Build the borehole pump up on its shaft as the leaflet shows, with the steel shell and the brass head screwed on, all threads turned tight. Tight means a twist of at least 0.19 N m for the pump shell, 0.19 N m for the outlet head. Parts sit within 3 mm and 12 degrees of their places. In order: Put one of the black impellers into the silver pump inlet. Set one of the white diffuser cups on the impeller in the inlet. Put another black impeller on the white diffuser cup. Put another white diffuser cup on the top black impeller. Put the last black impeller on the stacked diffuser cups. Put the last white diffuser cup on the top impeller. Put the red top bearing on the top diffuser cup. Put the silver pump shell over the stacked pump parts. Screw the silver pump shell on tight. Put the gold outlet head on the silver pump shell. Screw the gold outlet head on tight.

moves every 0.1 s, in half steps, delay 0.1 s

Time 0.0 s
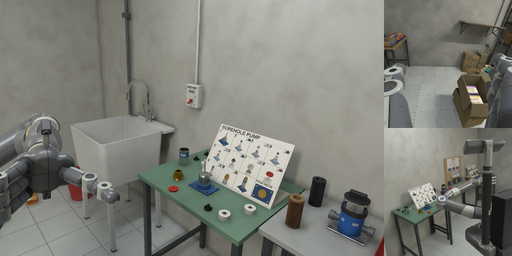C518 R442564342555507417417492445152t500408676i530590678m500590678r470590678e353578482

hold
R500498500
R500492500e500492500
R500482500e500482500
R499474498e500472500
R500468500e500466500
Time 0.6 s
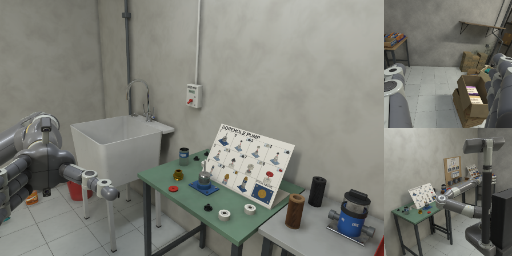C518 R442562342555507417417492445152t500408676i530590678m500590678r470590678e353576482

R500460500e500460500
R500452500e500456500
R500448500e499454498
R500454500e499458498
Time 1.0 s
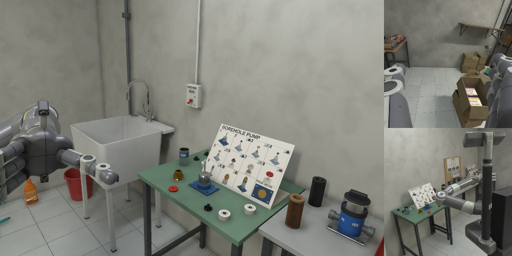C518 R442553342555507417417492445152t500408676i530590678m500590678r470590678e353567482

R500464500e500464500
R500464500e500464500
R500464500e500464500
R500464500e500464500
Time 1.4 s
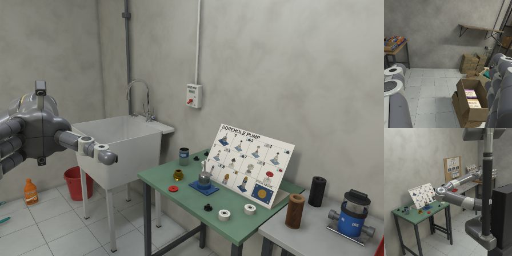C518 R442544342555507417417492445152t500408676i530590678m500590678r470590678e353559481

R500464500e500464500
R500464500e500464500
R500464500e500464500
R500464500e500464500
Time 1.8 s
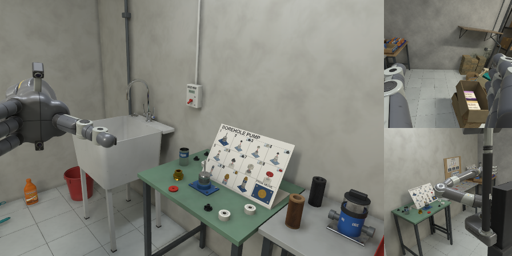C518 R442535342555507417417492445152t500408676i530590678m500590678r470590678e353550481

R500462500e500464500
R499462498e500464500
R499466498e500466500
R500466500e500466500
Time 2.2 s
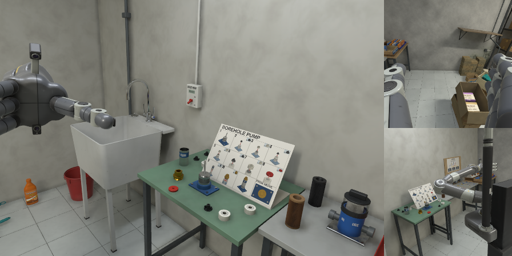C518 R442527342555507417417492445152t500408676i530590678m500590678r470590678e353542481

R500464500e500466500
R500468500e500468500
R500472500e501468502
R500462500e500462500
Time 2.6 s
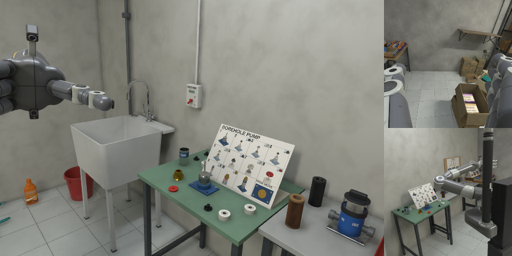C518 R442520342555507417417492445152t500408676i530590678m500590678r470590678e353535481

R500460500e500460500
R500462500e500462500
R500462500e500462500
R500460500e500462500
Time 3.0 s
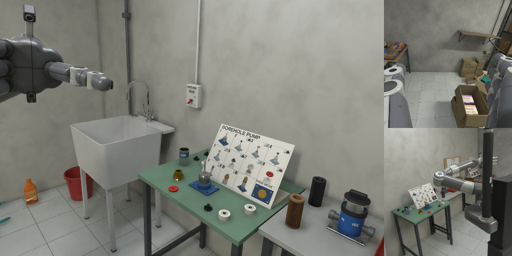C518 R442511342555507417417492445152t500408676i530590678m500590678r470590678e353526481

R500460500e500462500
R500462500e500462500
R500462500e500462500
R500464500e500462500
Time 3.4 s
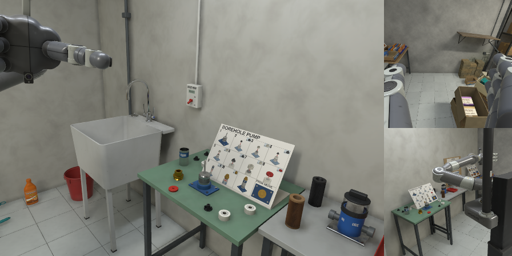C518 R442503342555507417417492445152t500408676i530590678m500590678r470590678e353518481

R500466500e500464500
R500472500e501468502
R500482500e501474502
R499490498
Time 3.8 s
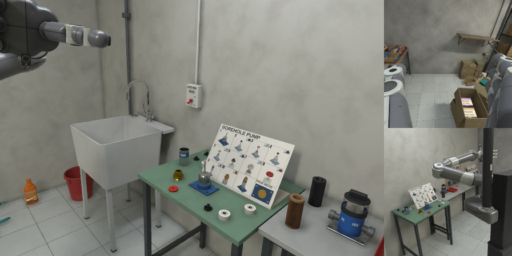C518 R442495342555507417417492445152t500408676i530590678m500590678r470590678e353510482

hold
hold
hold
hold
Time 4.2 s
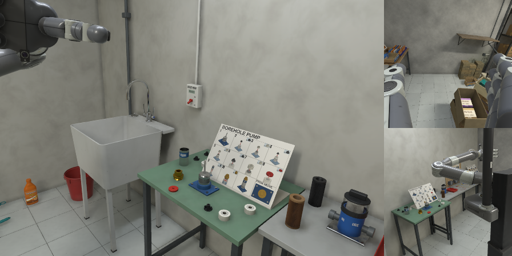C518 R442494342555507417417492445152t500408676i530590678m500590678r470590678e353508482

B501500500
B507500501
B515500503
B523500504
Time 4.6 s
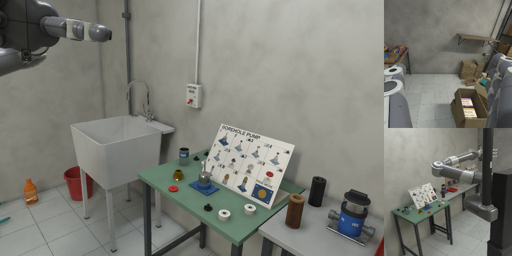C518 R443494343555507417417492445152t500408676i530590678m500590678r470590678e354508482

B530500505
B537500506
B544500508
B550501509
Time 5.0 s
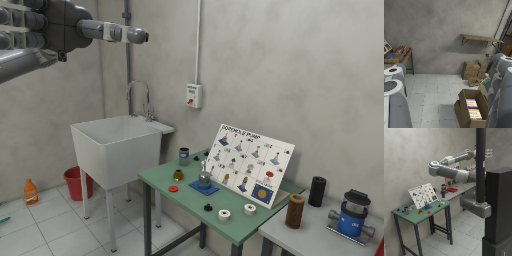C518 R458494351556507418418492443152t500408676i530590678m500590678r470590678e364508488

B555501510
B560501509
B564501510
B566501510
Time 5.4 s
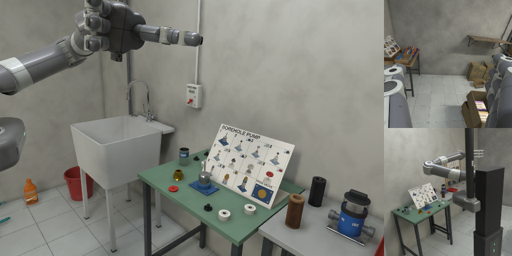C518 R482494367559507420420492441152t500408676i530590678m500590678r470590678e383508500

B568501510
B570501511
B569501511
B568501511
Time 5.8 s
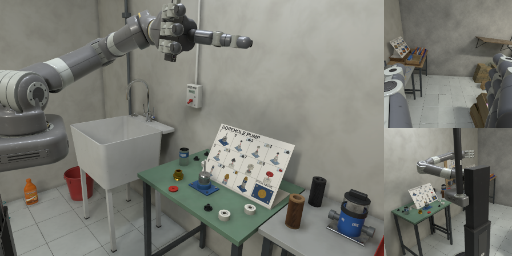C518 R510494386562507422422492438152t500408676i530590678m500590678r470590678e406508516

B566501511
B564500510
B560500509
B555500510
